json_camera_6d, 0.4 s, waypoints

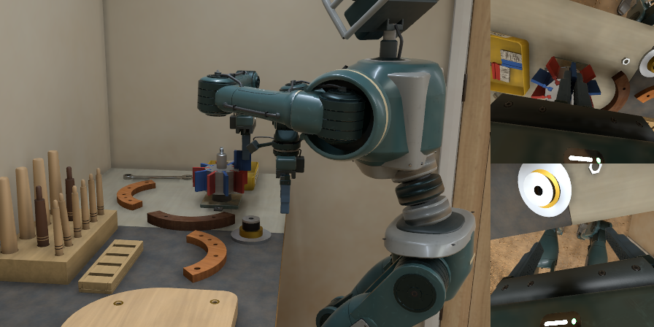R 98 93 1424, -1 97 25, 6 -25 97, 109. L 3 -25 1632, 0 97 25, -10 25 -96, 7. Base. Camera 1271, 1 -97 -25
{"right": {"position": [0.098, 0.093, 1.424], "rotation": [-0.998, -0.024, 0.051, 0.056, -0.249, 0.967], "gripper": 0.109}, "left": {"position": [0.003, -0.025, 1.632], "rotation": [0.995, 0.024, -0.095, -0.098, 0.252, -0.963], "gripper": 0.007}, "base": [0.000, 0.000, 0.000]}

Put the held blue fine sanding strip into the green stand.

{"right": {"position": [0.098, 0.093, 1.424], "rotation": [-0.998, -0.024, 0.051, 0.055, -0.249, 0.967], "gripper": 0.109}, "left": {"position": [0.003, -0.006, 1.636], "rotation": [0.995, 0.023, -0.095, -0.098, 0.251, -0.963], "gripper": 0.000}, "base": [0.000, 0.000, 0.000]}
